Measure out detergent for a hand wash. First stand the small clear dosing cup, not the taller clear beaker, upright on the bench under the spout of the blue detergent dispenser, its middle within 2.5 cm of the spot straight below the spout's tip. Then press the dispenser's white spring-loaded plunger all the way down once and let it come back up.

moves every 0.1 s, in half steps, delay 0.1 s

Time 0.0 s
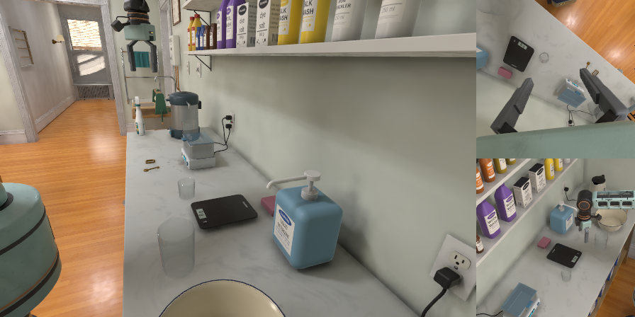C522 R420512468500600500408500539080e350453404

hold
R502514499502502499500
R507536501505506497500
R514568501508510494500
R522594502510514490500
R526612502514516488500
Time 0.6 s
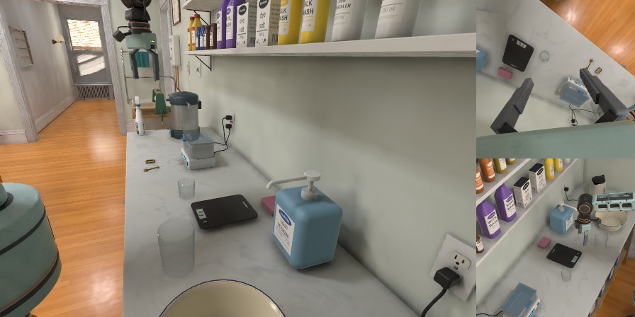C522 R423523468504600504410501544080e350452404

R526620502517518489500
R528620501517518489500
R528622501514520488500
R528620501514520488500
R526620502516518487500
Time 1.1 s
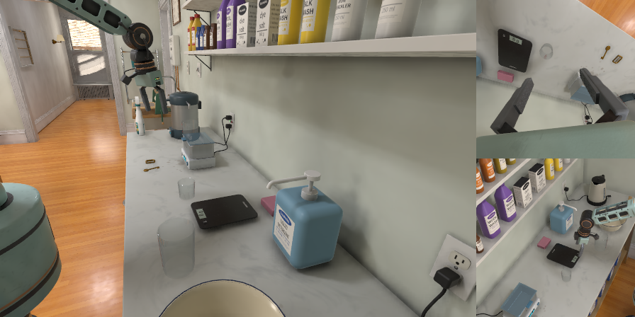C522 R428549468513598514417503556080e352453405

R528620501516518487500
R528620501516518487500
R529620503514518488500
R526620502514518488500
R528620501517518489500
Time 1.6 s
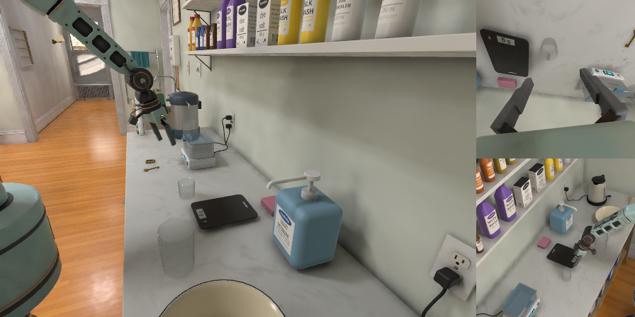C522 R436580469526594523428503569080e364459414

R528620501517518489500
R527614499514518488500
R525606500512516489500
R519586501511514492500
R516564500510510493500
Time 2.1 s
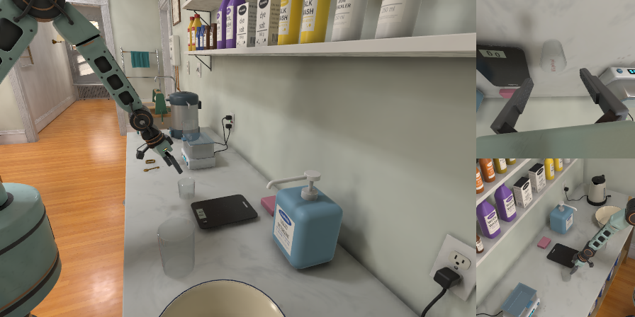C522 R442606469538588528438501579080e381471421

R509536500
hold
R500502500
hold
hold
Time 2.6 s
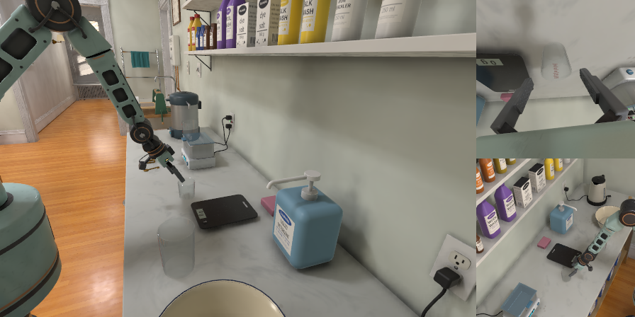C522 R443611469540587530440500580080e386474422

R501502502
R509516504
R517536511
R525552516
R528558519
R526556520
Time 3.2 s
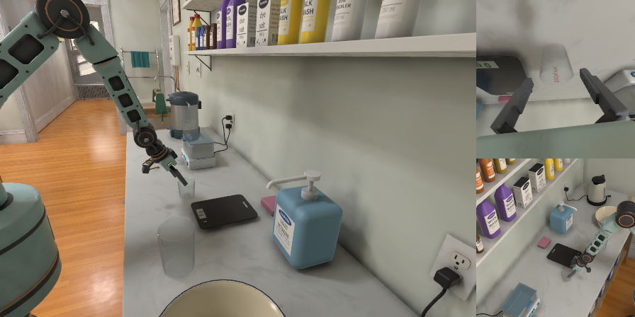C522 R445616471540587529440500580080e390479425

R524550519
R519542515
R515532510
R510520506
R504508503
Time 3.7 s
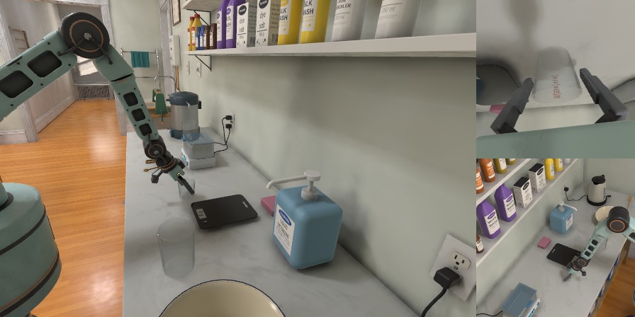C522 R451628475540587530440500580080e398491430

hold
R499498498502500499484
hold
hold
R500498500
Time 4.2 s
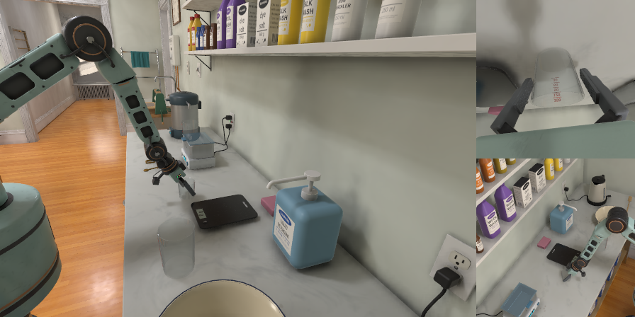C522 R451629475540586530440500580080e398491429

hold
R500498500500500500494
hold
hold
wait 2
R503476494
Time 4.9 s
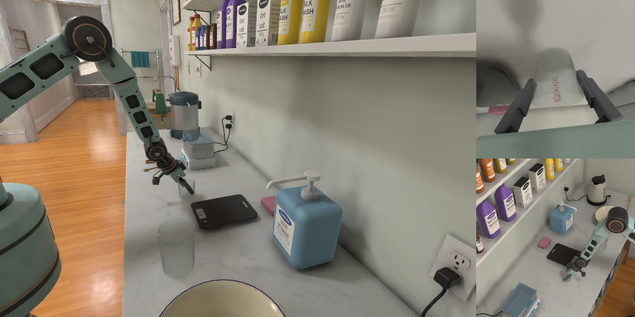C522 R451629475540586530440500580067e398491429

R510450485
R526422468
R540412451
R557418433
R569434418
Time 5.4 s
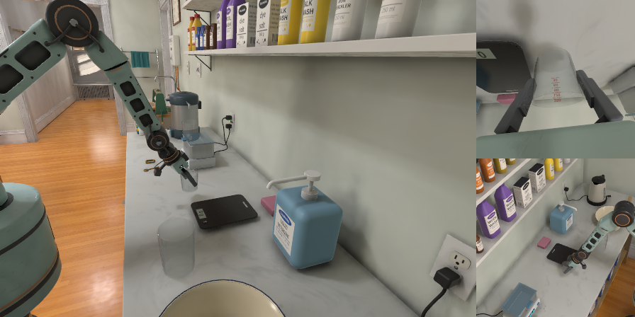C522 R458613467540586530440500580067e395480418

R578460408
R583478406
R585492405
R584498403
R586502402
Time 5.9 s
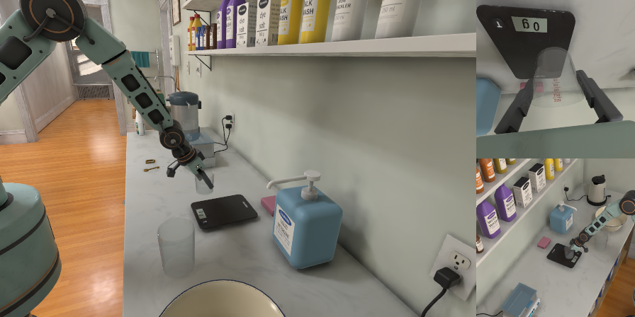C522 R477607445540587530440500580067e403481396

R586502402
R584504403
R584506403
R581510402
R579516401
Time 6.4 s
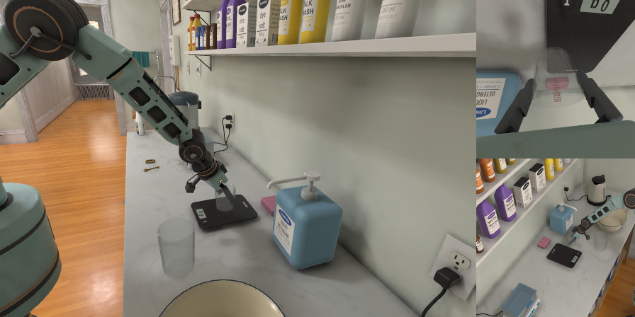C522 R497609422540587530440500580067e412490376

R571522403
R564526407
R556532413
R552536415500502500500
R548540420
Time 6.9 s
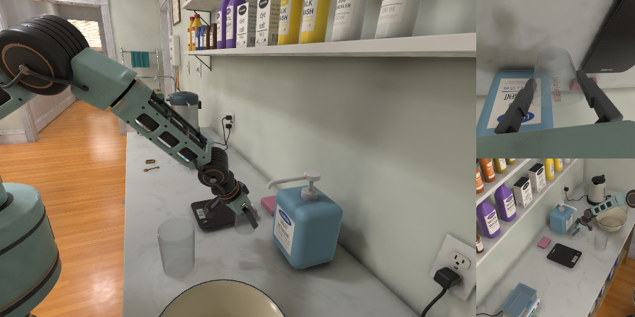C522 R510615403540587530440500580067e416501363

R541542424
R532536437
R523526454
R511512478
hold
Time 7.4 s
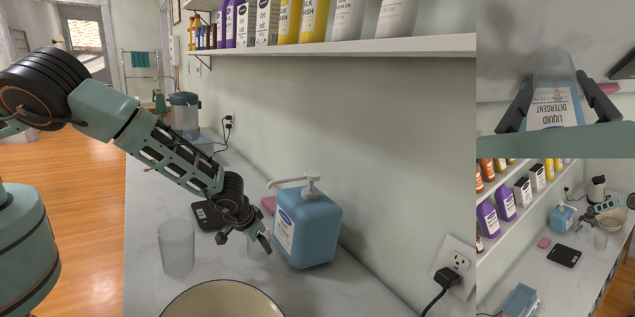C522 R519623388540587530440500580067e420515353

hold
R500498500
hold
R501500502
R507508505
R513516511
R516522512
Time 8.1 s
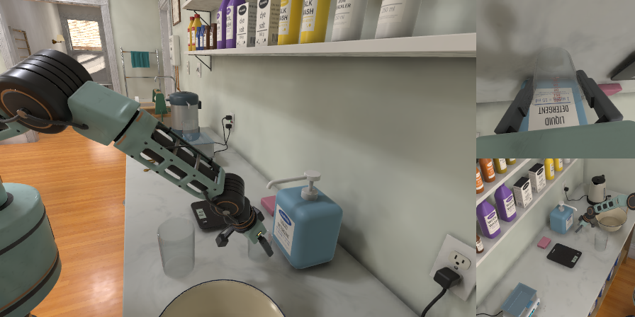C522 R519623388540587530440500580067e421515354

R514522513
R512518510
R508514507500500500513
R506510503
hold
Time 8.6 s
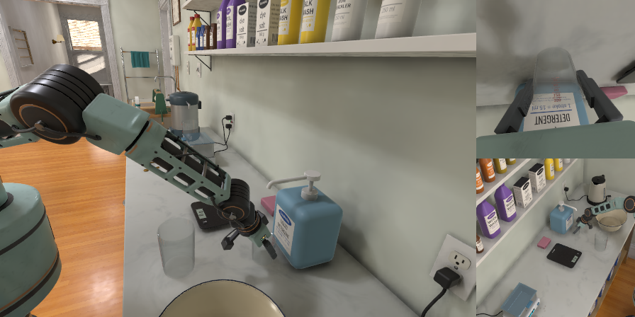C522 R523629390540587530440500580067e423521356

R500500500
hold
hold
hold
hold
R485482490
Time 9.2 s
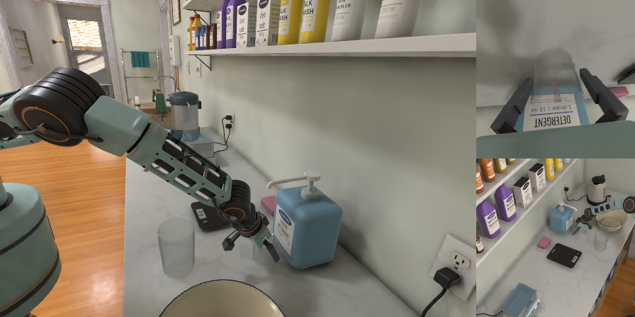C522 R523629390540587530440500580080e423521357

R470462478
R452432462
R447414456
R459396454501506497500
R478386459502514495460
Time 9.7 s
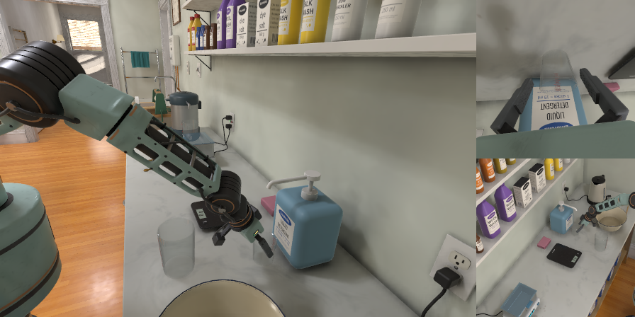C522 R516619385541586530441500580080e417510351

R504378469502522492460
R522376477502526492460
R535376481504528491500
R544376485503530489460
R555382498503532489460
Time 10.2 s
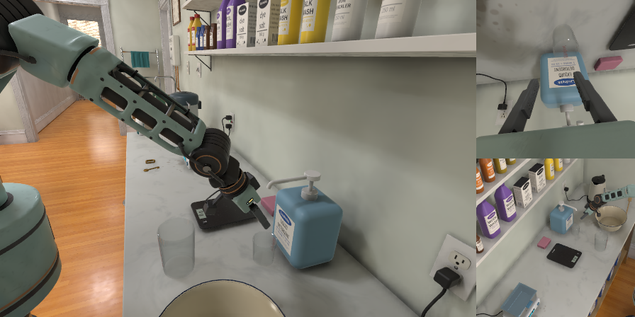C522 R516591377550583524455502589043e407491353

R570392512502534487461
R586416533504536486500
R596438548504538486500
R600464564504536486500
R599482574502532487500
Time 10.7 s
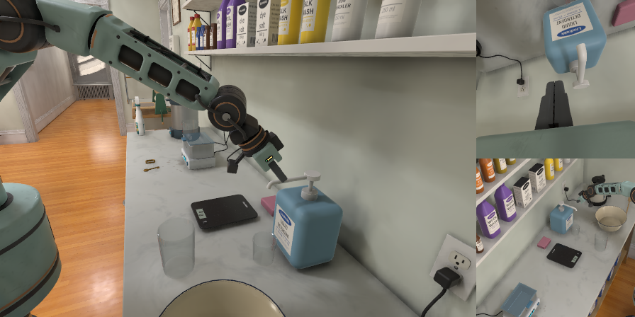C522 R536567382564577509484501599000e410488376

R593498573502528487500
R584504568502524490500
R563508555501518493500
R543506538499512494500
R523504517500508496500
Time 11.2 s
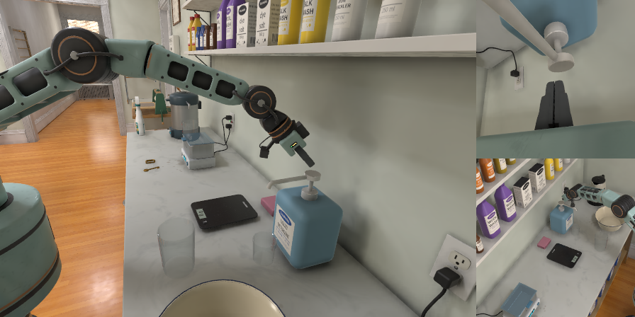C522 R555567398570572497504500600000e421506395

hold
hold
hold
R501518497
R502536495
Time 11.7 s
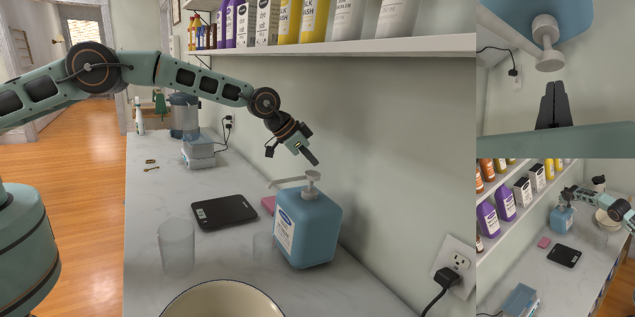C522 R557568399571571496506500600000e421508396

R502552495
R501554497
R500550500
R500558500
R497554499
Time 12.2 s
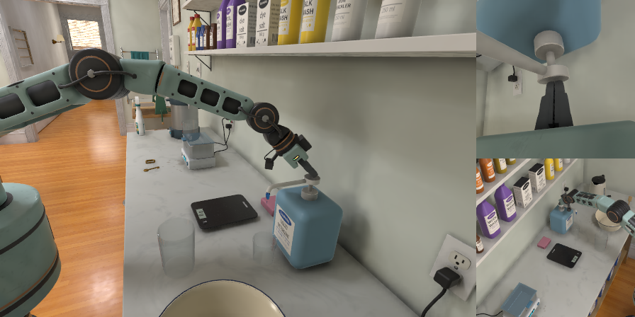C522 R557577399572570496506500600000e423512396

R497550499
R497550499
R497548499
R497546499
R497550499
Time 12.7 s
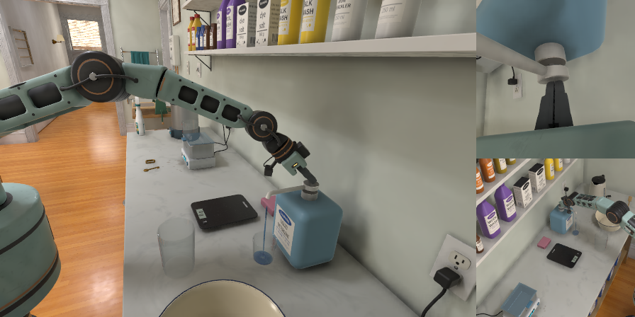C522 R557580399573569496506500600000e423513397

hold
hold
hold
R497528499
R497504499
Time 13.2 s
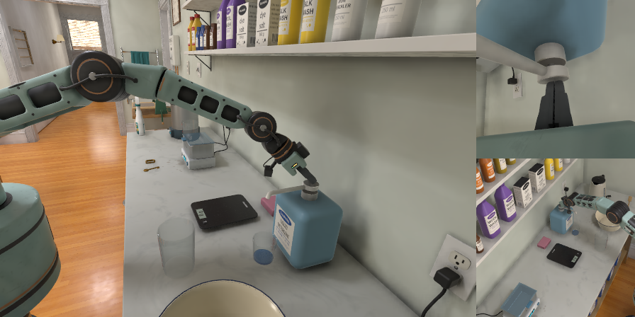C522 R557580399573568496506500600000e423513397

R497476499
R497448499
R488434499
R473420501
R438420503
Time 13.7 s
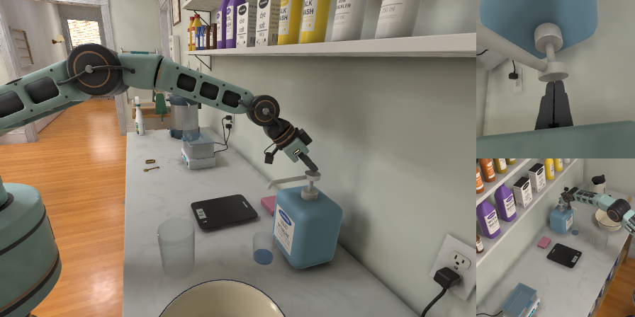C522 R556570398570571496506500600000e422509396

R405438505500500500540
R389462505500500500540
R393476503500500500540
R417488501500500500540
R442494502499500503540
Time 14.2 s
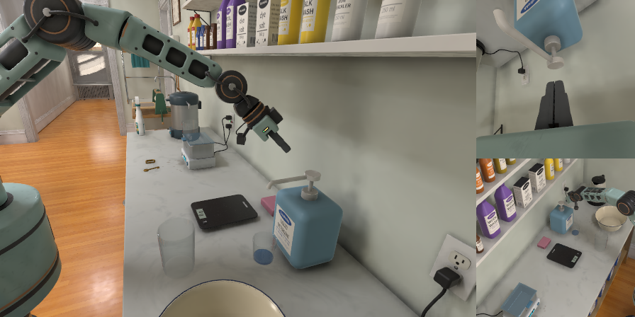C522 R535558400571570496506500600002e406484399

R470498500499500503540
R489498501501500502540
R497500499500500500531
hold
hold
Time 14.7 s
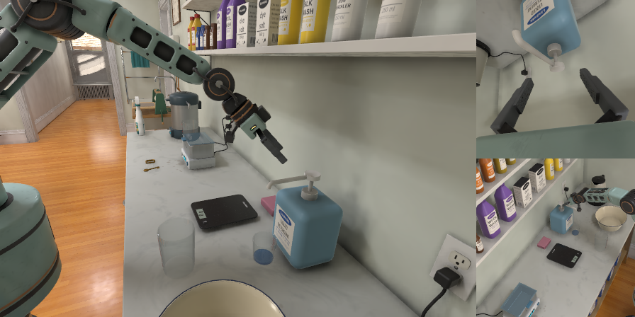C522 R529558400571571496506500600080e400478399

hold
hold
hold
hold
hold
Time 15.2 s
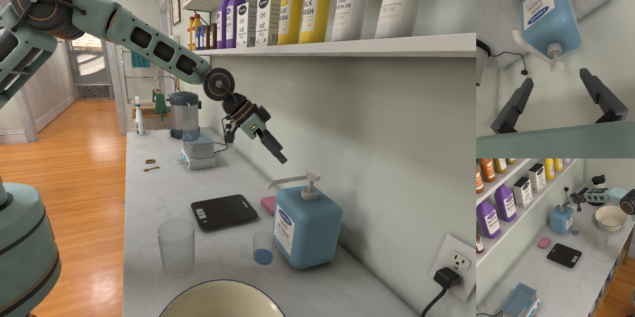C522 R529558400571571496506500600080e400478400

hold
hold
hold
hold
hold
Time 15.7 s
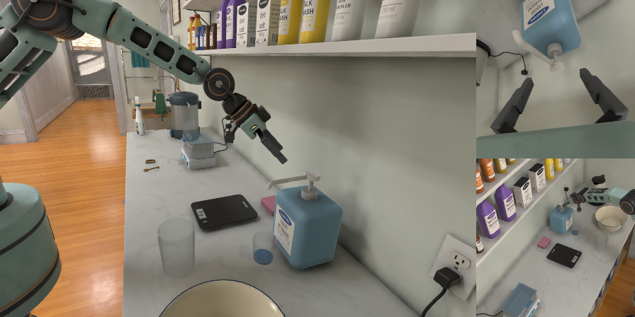C522 R530558400571571496506500600080e400478400

hold
hold
hold
hold
hold
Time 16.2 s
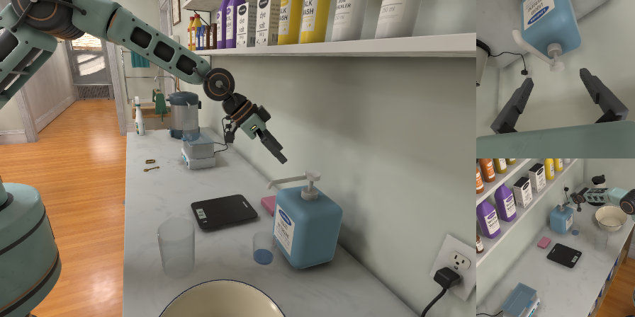C522 R530558400571571496506500600080e400478399

done
